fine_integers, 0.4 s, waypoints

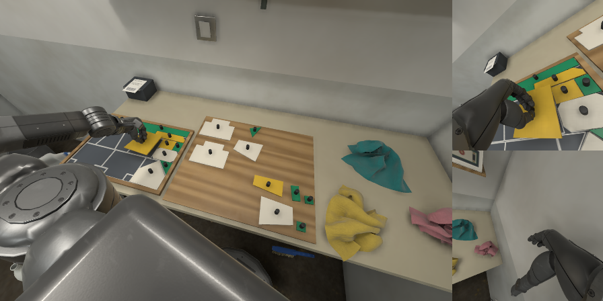R 346 -463 624, 1 0 -100, 87 -50 0, 96, tips 15 -12 123, 21 106 124, 4 106 125, -13 107 122, -28 104 102. L 268 598 59, 3 -1 -100, -85 -53 -2, 5, tips 15 -35 124, 24 -55 125, 6 -56 125, -10 -43 56, -22 -41 51. Base. Head 33 52. Camera 53 42 601, 51 34 -79, 55 -84 0
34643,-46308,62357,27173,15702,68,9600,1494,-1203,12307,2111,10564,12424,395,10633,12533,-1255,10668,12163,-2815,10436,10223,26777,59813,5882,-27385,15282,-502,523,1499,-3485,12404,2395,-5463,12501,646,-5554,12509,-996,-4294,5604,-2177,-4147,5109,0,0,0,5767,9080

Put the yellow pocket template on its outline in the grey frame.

34734,-46275,62337,27183,15706,58,9600,1492,-1200,12307,2112,10562,12425,393,10631,12533,-1256,10666,12164,-2815,10434,10224,26612,60544,4330,-27557,14962,-487,0,1699,-4785,12004,2192,-4834,12307,580,-4992,12276,-1006,-4317,5579,-2118,-4070,5110,-9,-22,-2,5760,9072
